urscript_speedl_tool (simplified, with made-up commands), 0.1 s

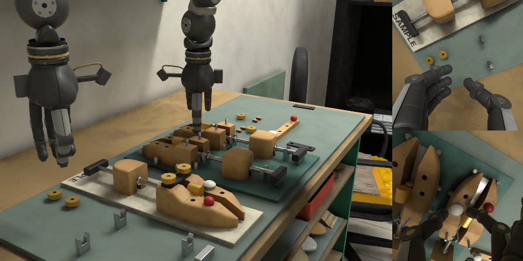R 6 348 1007, 0 100 0, 4 0 100, 30, tips 0 -25 145, 23 102 129, 0 23 146, -23 100 131. L -221 281 664, 0 100 0, 49 0 -87, 20, tips 0 19 145, 23 -18 147, 0 -18 147, -23 -18 147. Base. Camera 1320, 0 34 94, 100 -1 0

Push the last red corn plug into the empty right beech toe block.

right: speedl(in_tool([0.000, 0.000, 0.000, 0.00, 0.00, 0.00]), a=5)
right: rq_move(194)
right: set_thumb([0.000, 0.000, 0.000])
right: set_index([0.000, 0.013, -0.006])
right: set_middle([0.000, 0.000, 0.000])
right: set_ring([0.000, 0.000, 0.000])
left: speedl(in_tool([0.000, 0.000, 0.000, 0.00, 0.00, 0.00]), a=5)
left: rq_move(216)
left: set_thumb([0.000, 0.000, 0.000])
left: set_index([0.000, 0.000, 0.000])
left: set_middle([0.000, 0.000, 0.000])
left: set_ring([0.000, 0.000, 0.000])
set_base([0.000, 0.000, 0.00])
